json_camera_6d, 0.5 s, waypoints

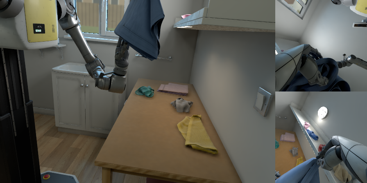R 47 -469 715, 14 88 46, 83 -36 42, 0, tips 17 38 133, 24 51 135, 6 50 135, -11 51 132. L -58 -240 831, 30 -59 -75, 2 79 -61, 70, tips 12 -8 134, 24 -93 135, 6 -94 135, -11 -94 131. Base. Camera 1363, 8 -94 -33
{"right": {"position": [0.047, -0.469, 0.715], "rotation": [-0.532, -0.323, 0.782, 0.834, -0.358, 0.420], "gripper": 0.000, "thumb": [0.017, 0.038, 0.133], "index": [0.024, 0.051, 0.135], "middle": [0.006, 0.050, 0.135], "ring": [-0.011, 0.051, 0.132]}, "left": {"position": [-0.058, -0.240, 0.831], "rotation": [-0.953, -0.170, -0.252, 0.020, 0.790, -0.612], "gripper": 0.070, "thumb": [0.012, -0.008, 0.134], "index": [0.024, -0.093, 0.135], "middle": [0.006, -0.094, 0.135], "ring": [-0.011, -0.094, 0.131]}, "base": [0.000, 0.000, 0.000]}

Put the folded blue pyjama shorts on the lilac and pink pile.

{"right": {"position": [0.047, -0.470, 0.714], "rotation": [-0.532, -0.323, 0.783, 0.834, -0.357, 0.420], "gripper": 0.000, "thumb": [0.020, 0.068, 0.120], "index": [0.020, 0.033, 0.126], "middle": [0.005, 0.041, 0.130], "ring": [-0.011, 0.051, 0.132]}, "left": {"position": [-0.052, -0.252, 0.827], "rotation": [-0.953, -0.168, -0.250, 0.022, 0.789, -0.614], "gripper": 0.070, "thumb": [0.012, -0.009, 0.134], "index": [0.025, -0.093, 0.136], "middle": [0.006, -0.094, 0.135], "ring": [-0.011, -0.095, 0.131]}, "base": [0.000, 0.000, 0.000]}
